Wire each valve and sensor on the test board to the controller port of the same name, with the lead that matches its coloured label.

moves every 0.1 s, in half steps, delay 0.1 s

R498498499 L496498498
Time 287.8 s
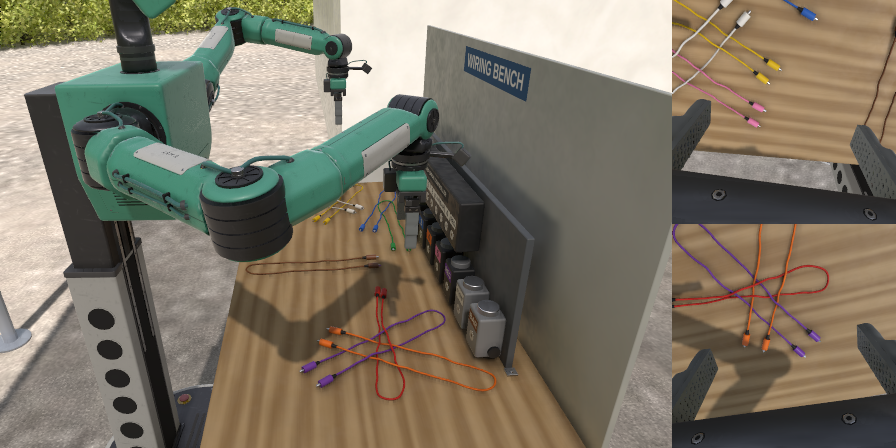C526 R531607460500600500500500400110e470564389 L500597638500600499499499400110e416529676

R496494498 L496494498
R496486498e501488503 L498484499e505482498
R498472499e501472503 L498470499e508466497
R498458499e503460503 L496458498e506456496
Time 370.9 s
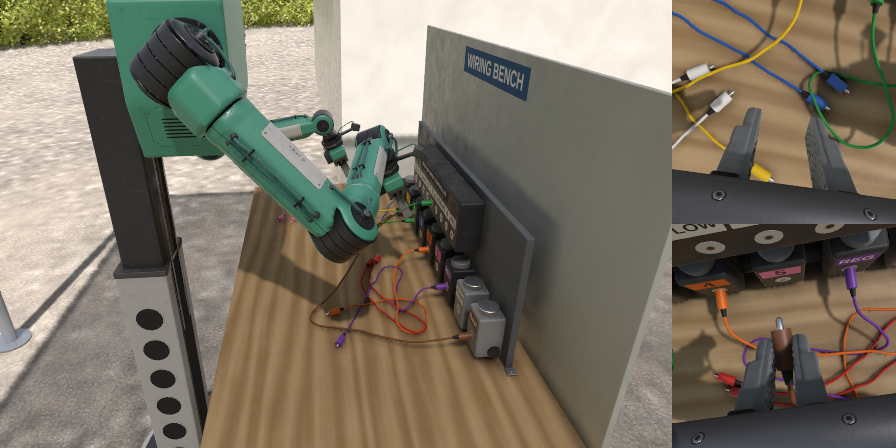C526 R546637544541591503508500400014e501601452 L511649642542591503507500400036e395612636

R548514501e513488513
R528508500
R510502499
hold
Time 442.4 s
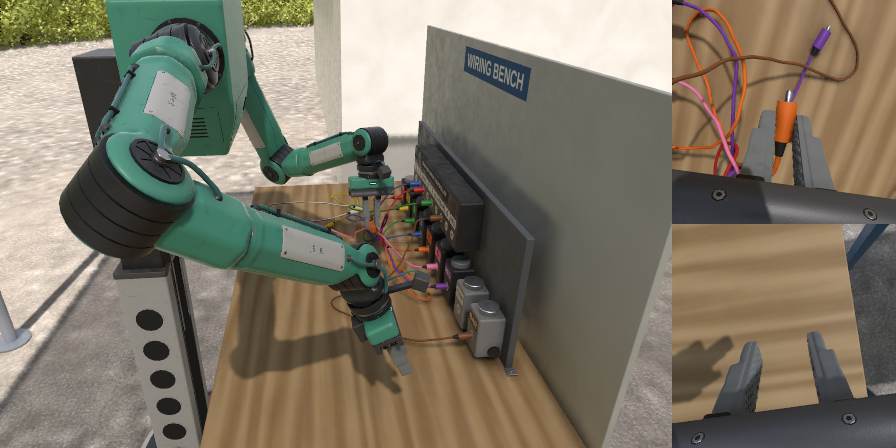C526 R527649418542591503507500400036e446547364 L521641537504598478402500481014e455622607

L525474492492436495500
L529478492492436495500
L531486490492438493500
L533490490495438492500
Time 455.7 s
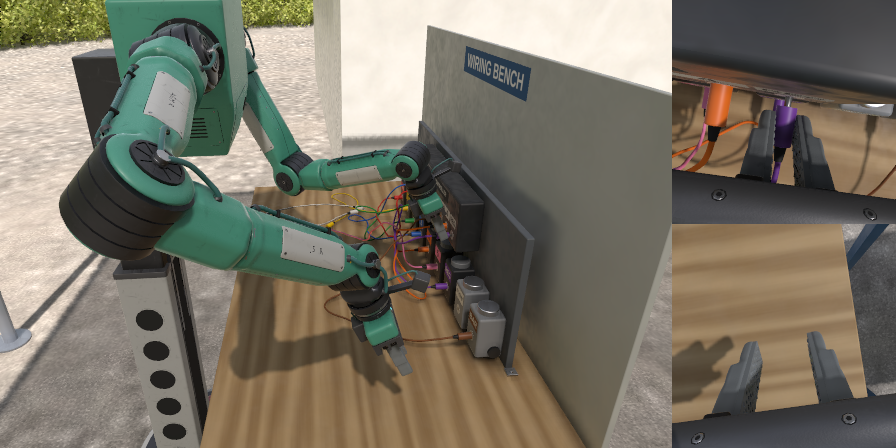C526 R526649418542591503507500400036e446547364 L563641519541591503507500400015e469617572

L540496505
L534498504
hold
L522496503
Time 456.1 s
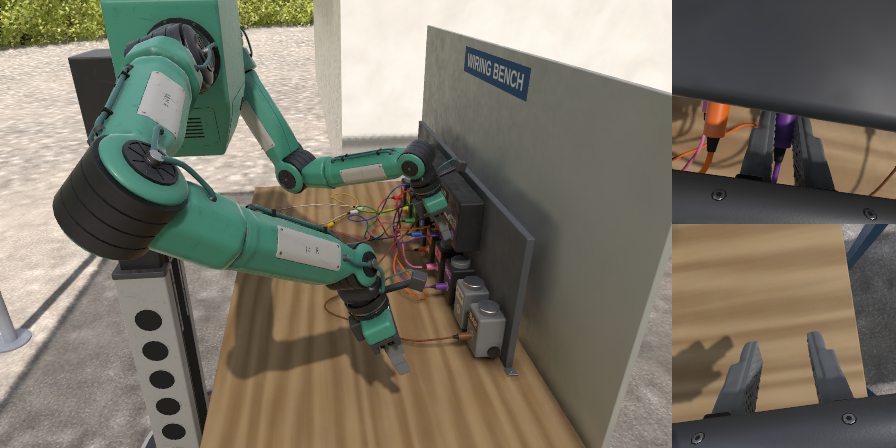C526 R526649418542591503507500400036e446547364 L565641519539592503507501400015e472615570

L514498503
L506498502
L498498502498500494500
L496498502
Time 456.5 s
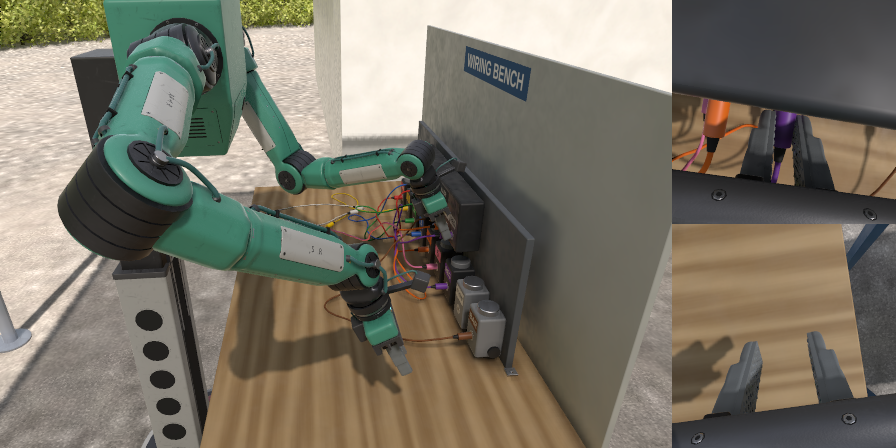C526 R527650418542591503507500400036e446547364 L565641519540592503507500400015e471616571

hold
hold
L496498502500500498522
hold
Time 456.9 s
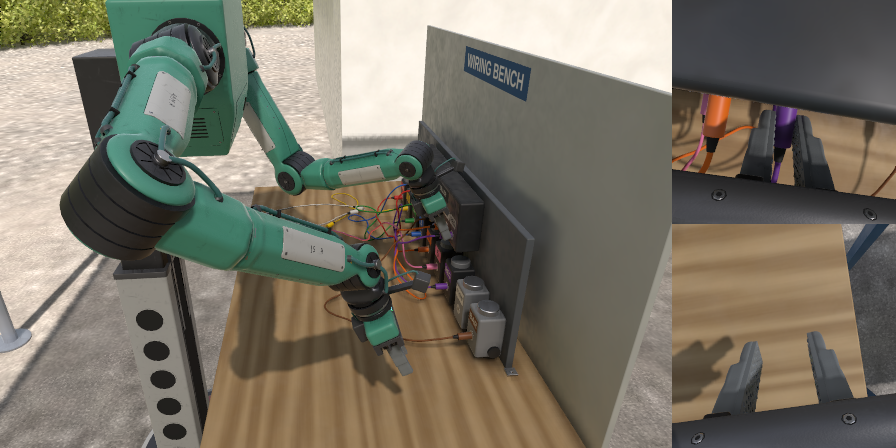C526 R527650418542591503507500400036e446547364 L565641519542591503507500400015e470617571

hold
hold
L490486501
L474464500
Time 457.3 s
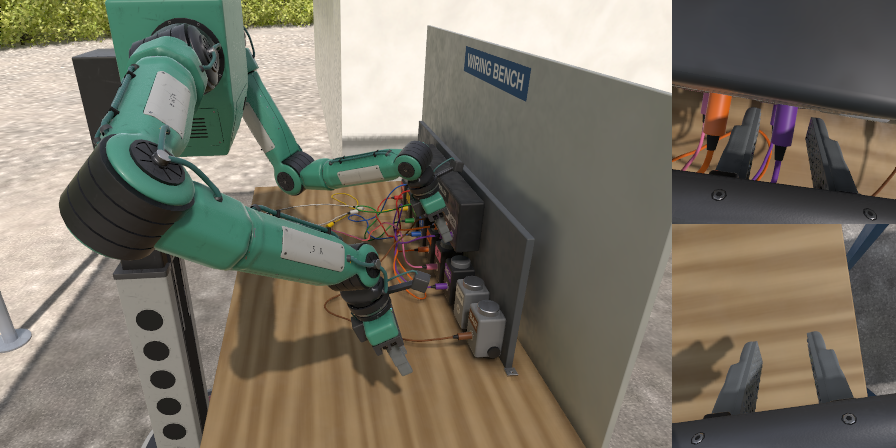C526 R527650418542591503507500400036e446547364 L565641519542591503507500400037e470617571

L457446509500500500494
L444438528500502500500
L444448556500506500500
L456474583500510500500
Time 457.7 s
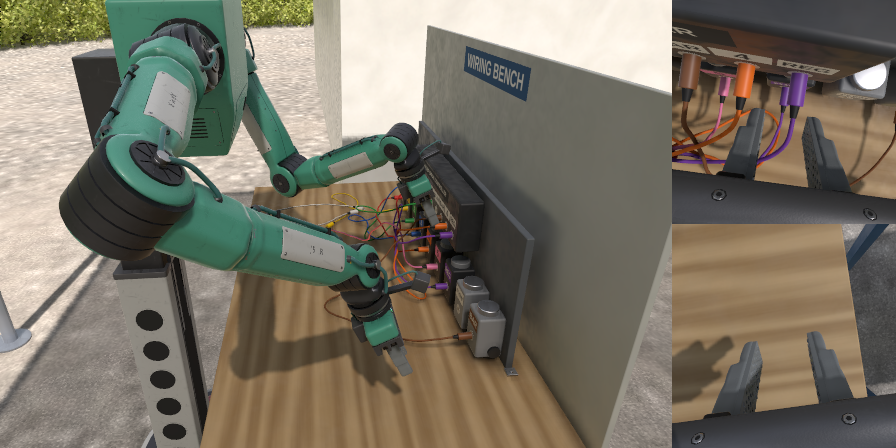C526 R527650417542591503507500400036e446547364 L555630523542591502505500400031e466619573

L467494600500512502500e473518580
L471502606500512502500e470514586
L471502604500510500500e464510584
L471502604500510500500
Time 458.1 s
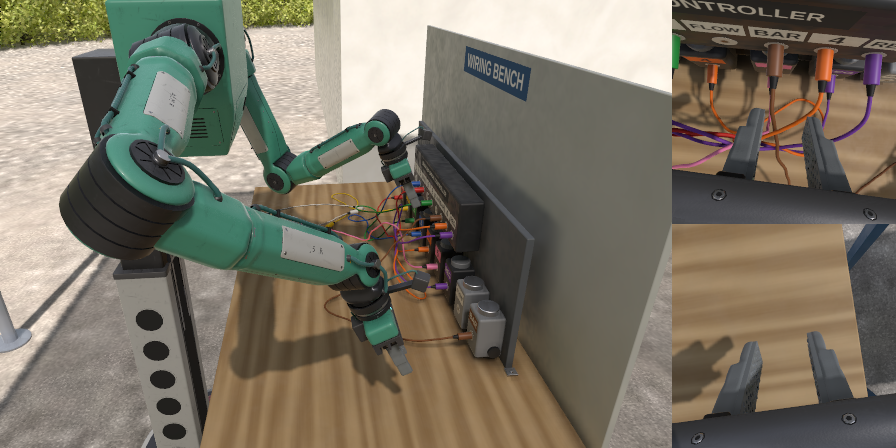C526 R527650418542591503507500400036e446547364 L548628544542591498497500400031e459623589

L471502602500512500500
L471502604500512500500
L473502604500510500500
L473502604500512500500
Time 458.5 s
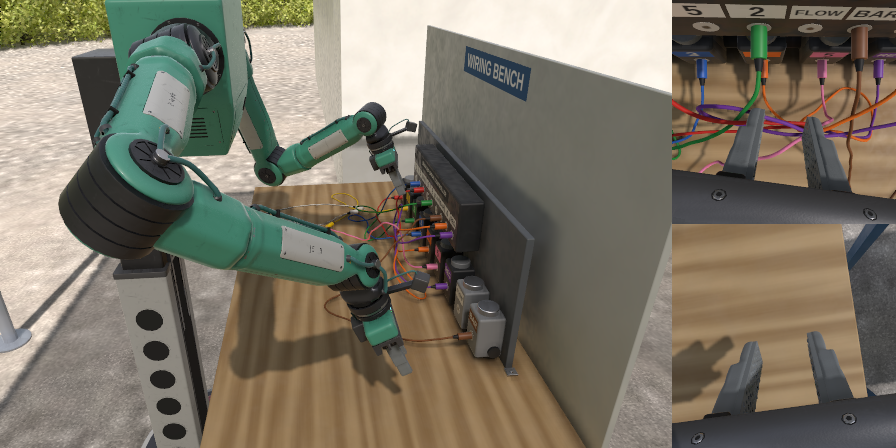C526 R527650418542591503507500400036e446547364 L542629566542591495488500401031e450624607

L471502602500512500500
L471502602500510500500
L471502604500510500500
L471502604500512500500
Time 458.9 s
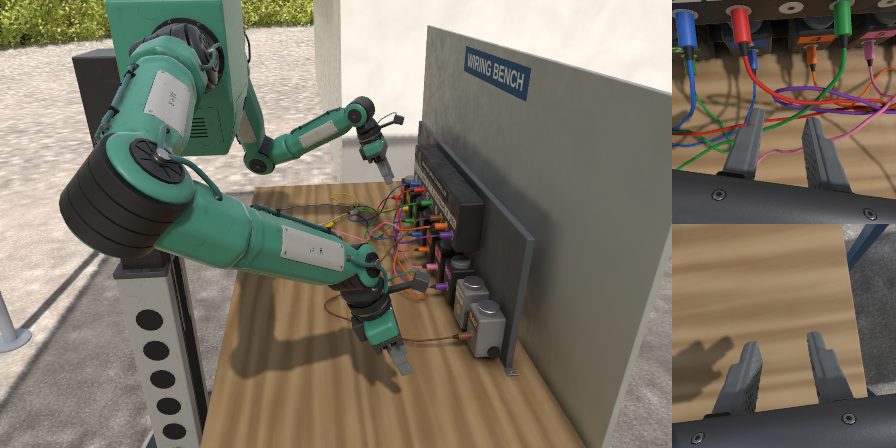C526 R527650418542591503507500400036e446547364 L537629588542591491480500402031e439621625

L471502604500512500500
L471502604500512500500
L471502602500512500500
L471502602500510500500e449464551
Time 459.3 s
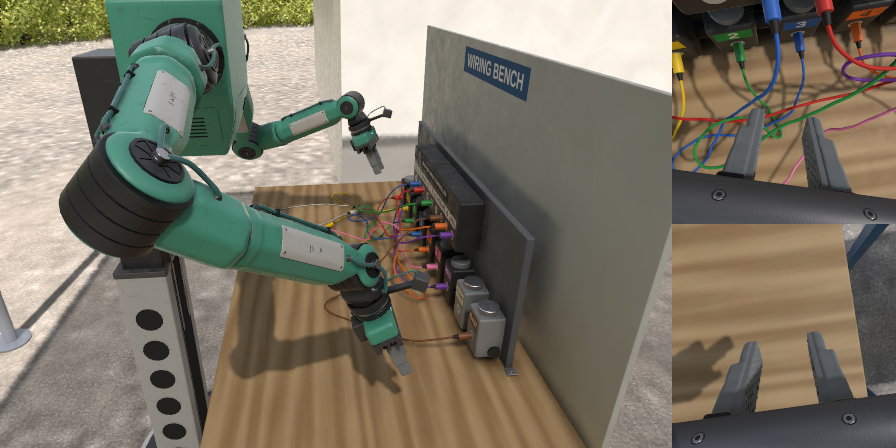C526 R527650418542591503507500400036e446547364 L531630611541591487470500405031e426613641

L471508600500510500500e449466543
L471516600500512500500e451464541
L474528596502512498500e456468533
L476542591502510498500e460476521
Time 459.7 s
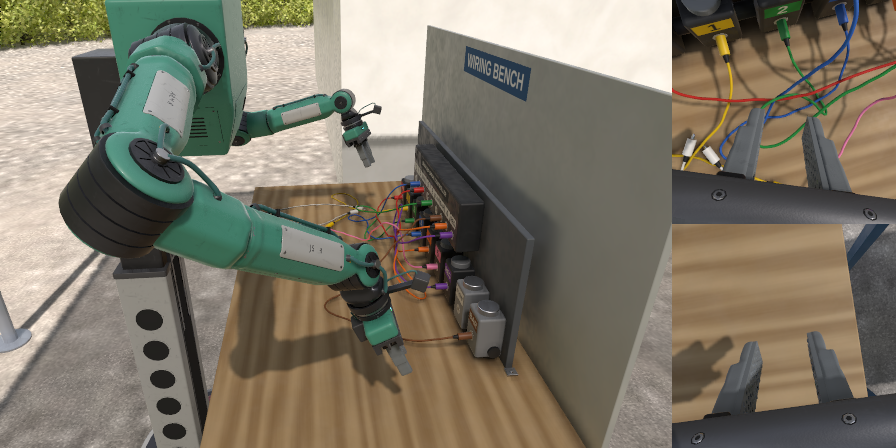C526 R527650418542591503507500400036e446547364 L525632632540590484462500408031e415605651

L476556585500508500500e467482512
L477564581500508500500e475486508
L477568577500508500500e484492505
L477570575500508500500
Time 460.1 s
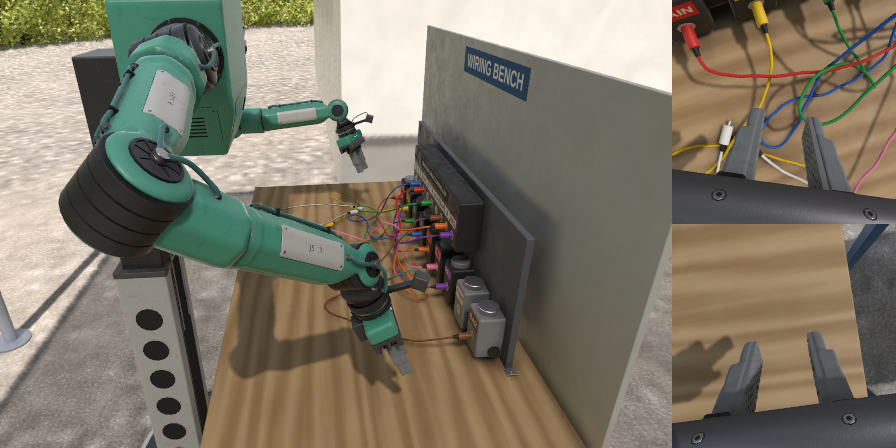C526 R527649418542591503507500400036e446547364 L521645651539590481456500410031e407601655

L479568573500508500500
L479572573502508500500
L482576565502508500500
L485578551500506500500
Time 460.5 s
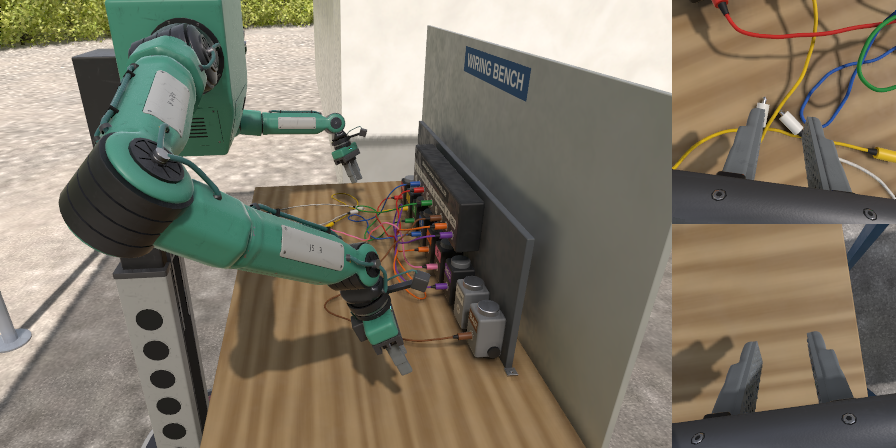C526 R527649418542591503507500400036e446547364 L516661667537590479450500413031e406600656

L490572533
L493560516
L496538504502502500500
L498514500
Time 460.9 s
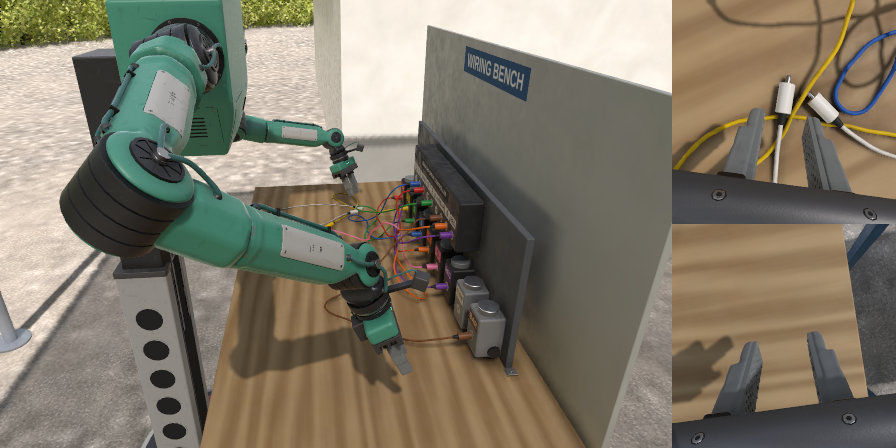C526 R527649418542591503507500400036e446547364 L515676673537590477448500415031e410603654

hold
hold
hold
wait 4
L517506487500498500491
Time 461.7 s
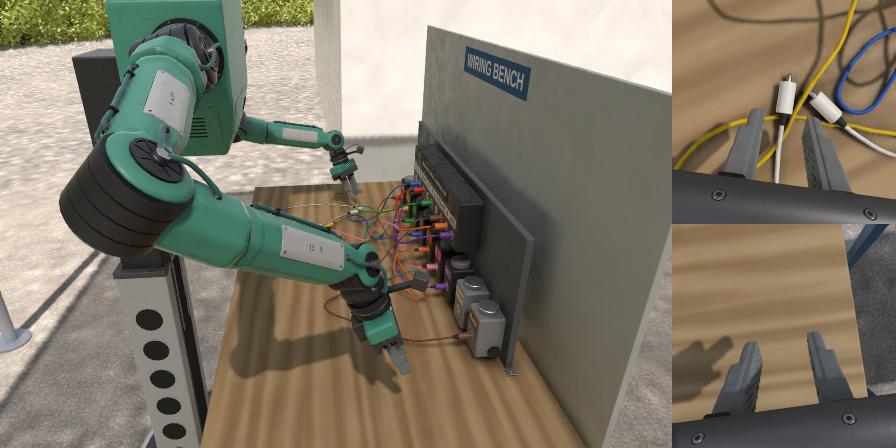C526 R527649418542591503507500400036e446547364 L515677673537590478448500415031e411603653

L538514476
L548520471
L548522473500498500500
L538524476
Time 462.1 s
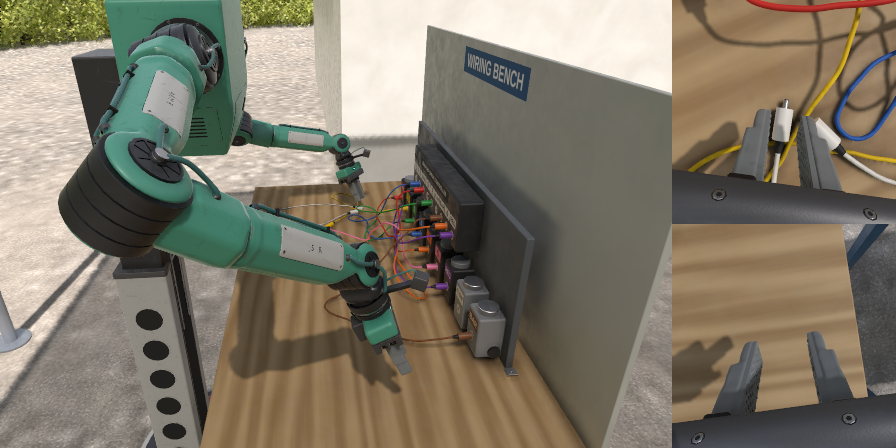C526 R527649418542591503507500400036e446547364 L522680669537590478448500414022e417606651

L525526484
L513530493
L500530498
L490518503
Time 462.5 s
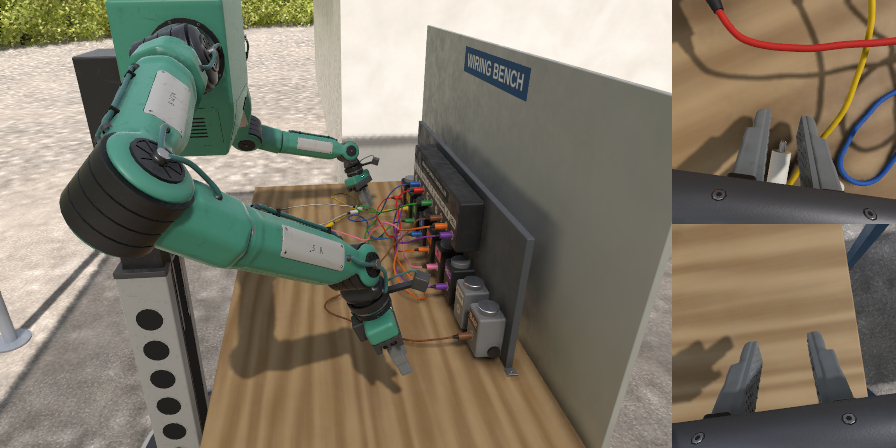C526 R527649418542591503507500400036e446547364 L528686665537590478449500414022e424609647

L479504509
L473500512
L473498514
L473498514
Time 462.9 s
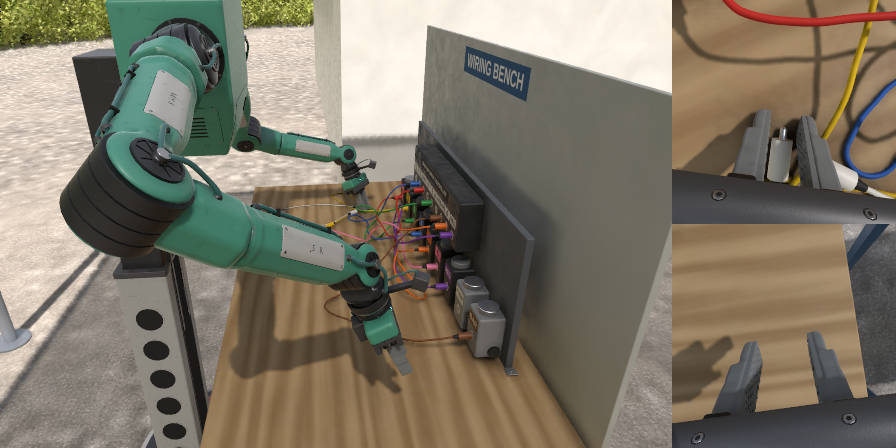C526 R527650418542591503507500400036e446547364 L525689667537590478449500414022e422609647

L475498514
L483500509
hold
L498498500
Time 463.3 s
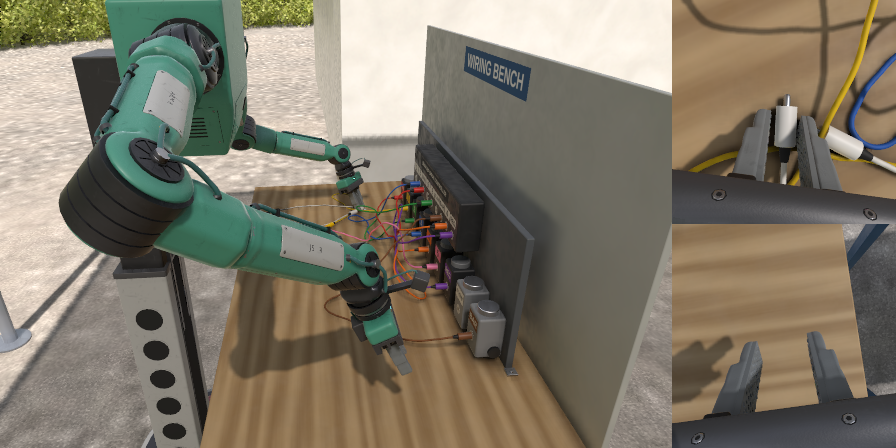C526 R527649418542591503507500400036e446547364 L520689669537590478449500414022e419608649

L498498498500500500479
L498498500
hold
hold
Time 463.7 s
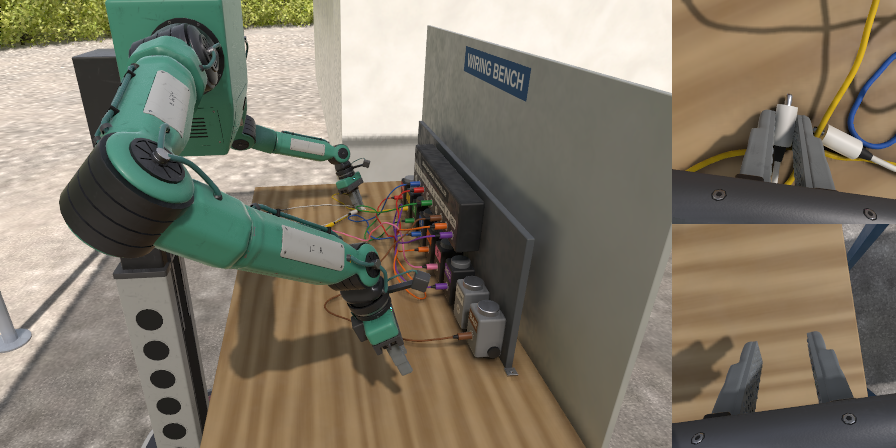C526 R527650418542591503507500400036e446547364 L520689669537590478449500414015e419608648

hold
hold
Le502494506
Le502478526
Le503464542
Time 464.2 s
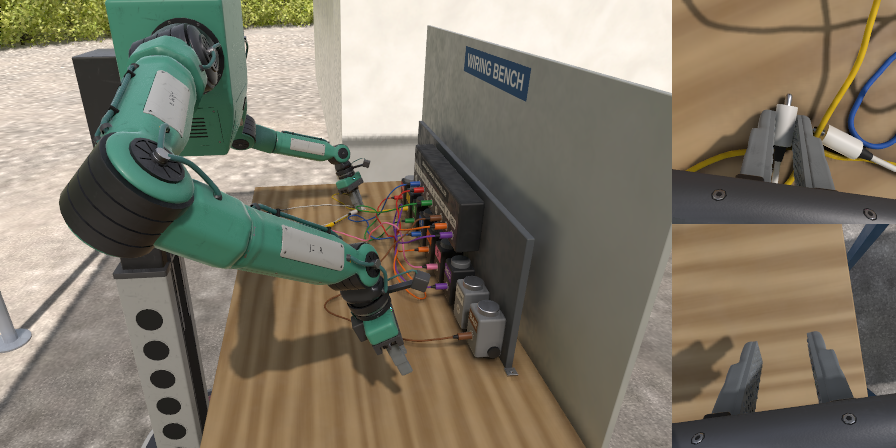C526 R527649418542591503507500400036e446547364 L520689669537590478449500414015e419608649

Le505458548
L498498502e509456547
L498498502500500500500e513456543
Le516456537
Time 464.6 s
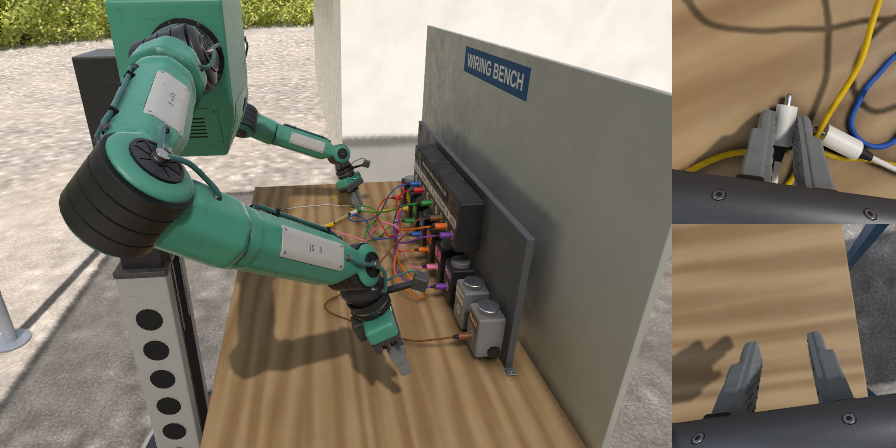C526 R527650418542591503507500400036e446547364 L520689669537590478449500414015e419599659

L498496500e516458535
L498474502500496500500e504456534
L496444500500492500500
L496414494500488500500
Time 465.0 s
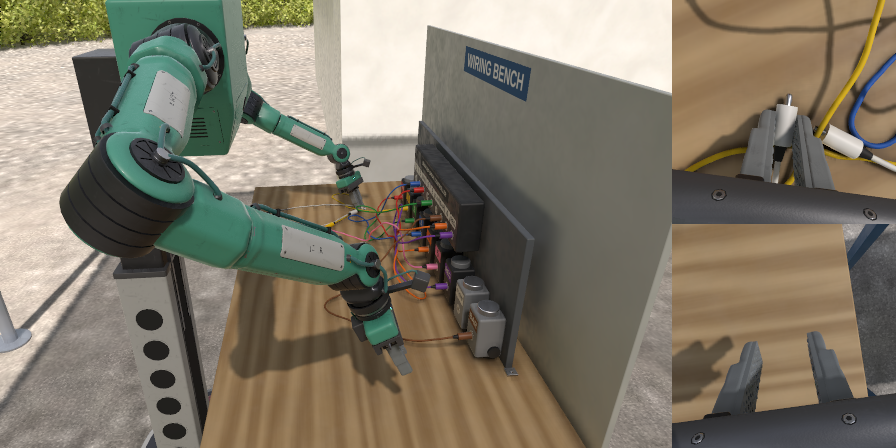C526 R527650418542591503507500400036e446547364 L520687669537591479450500413015e421589667

L495398488500486500500
L492398467500486500500
L490410443498488500500
L487424423498490498500
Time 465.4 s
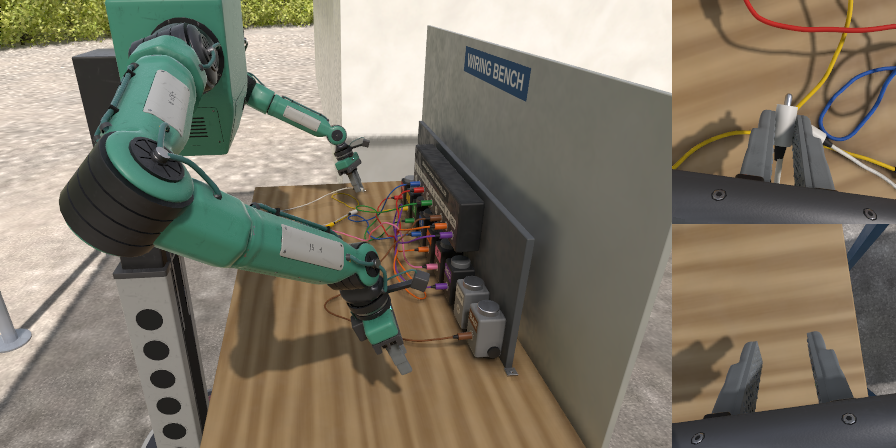C526 R526649418542591503507500400036e446547364 L519667666539591483459500409015e416574676

L484438413500492500500
L482444409500492500500
L480444406500492500500
L480444404498492500500
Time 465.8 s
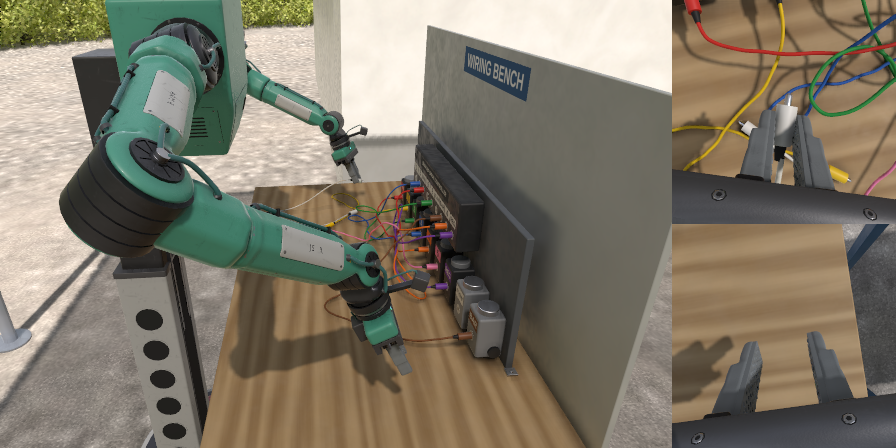C526 R527650418542591503507500400036e446547364 L516653648540591486465500406015e412565679

L480446404498492500500e491526489
L482446405500494500500
L482446407500494500500
L482448405500492500500
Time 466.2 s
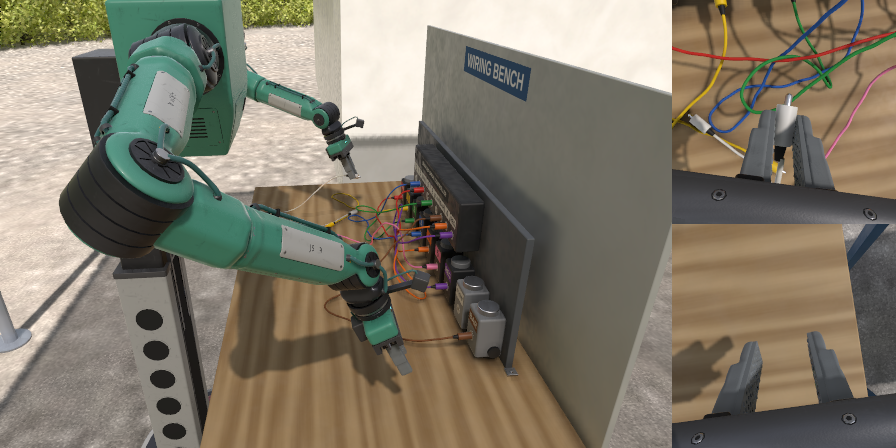C526 R527650418542591503507500400036e446547364 L512641627541591488471500404015e411570677

L485452401500492500500
L487458397498492500500
L491468397498494500500
L497480394500494500500
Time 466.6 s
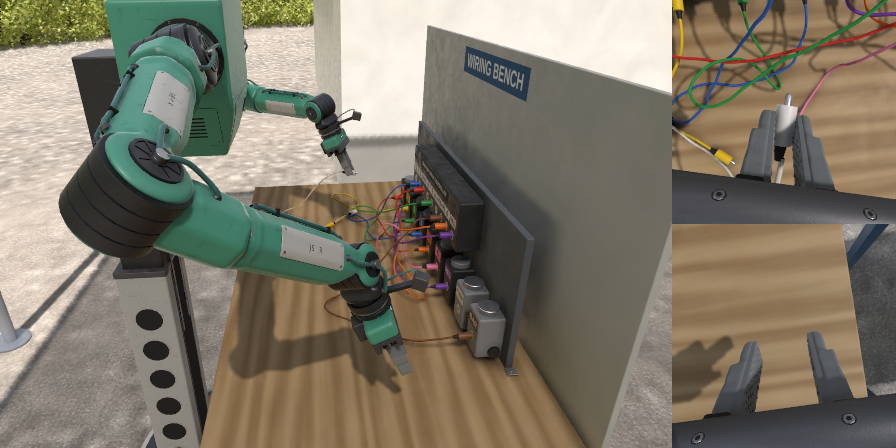C526 R527649418542591503507500400036e446547364 L509631606541590490477500403015e415584670

L501490390500492500500
L505502390500492500500
L509512390500492500500
L511520395500494500500
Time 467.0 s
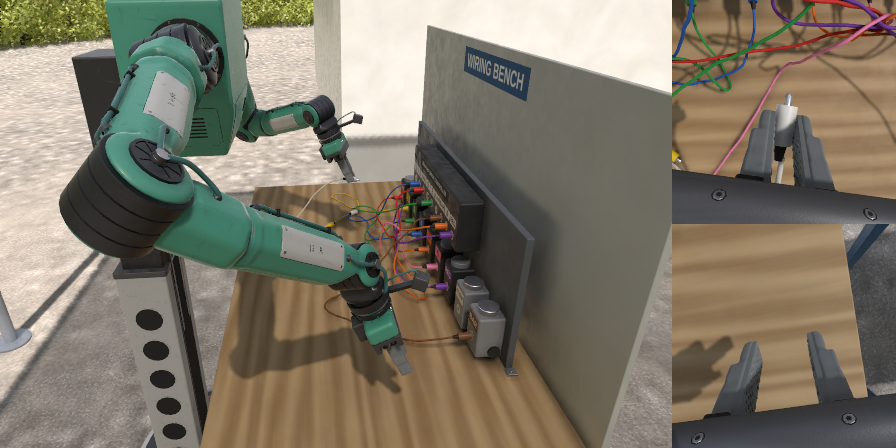C526 R527650418542591503507500400036e446547364 L510628582542590493482500402015e427605652

L513524395498494500500
L515524397498492500500
L515524397500492500500
L515526397500494500500
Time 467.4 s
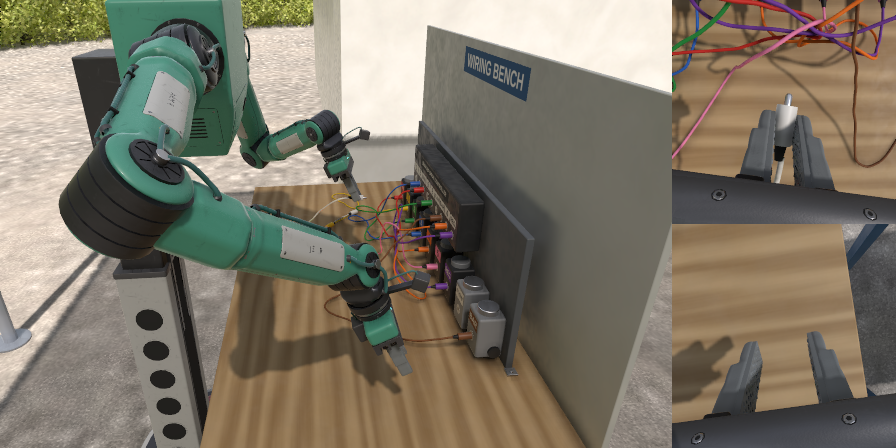C526 R527650418542591503507500400036e446547364 L513633559542591495488500401015e437619629

L515526397500494500500
L513526399498492500500
L515524399498492498500
L521528401500494498500e532504410
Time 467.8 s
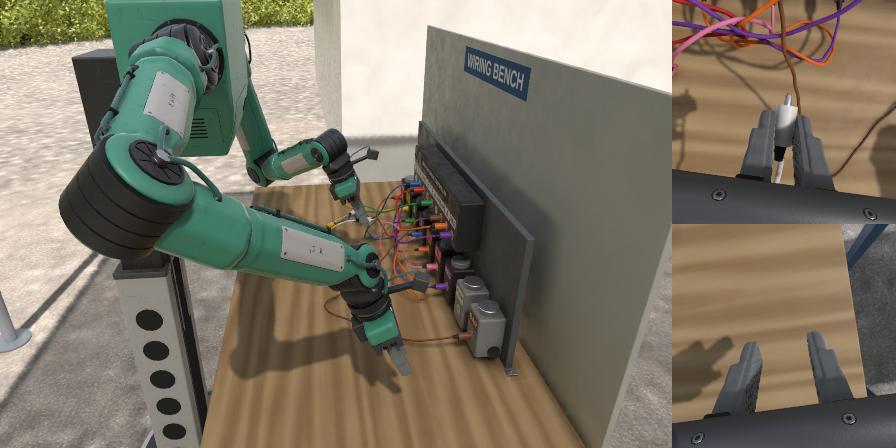C526 R527650417542591503507500400036e446547364 L517639536542591498494500400015e444626607

L526534404500494500500e534498414
L536540408498492500500e532496416
L544546417498492500500e531492420
L555552429498494500500e535486428
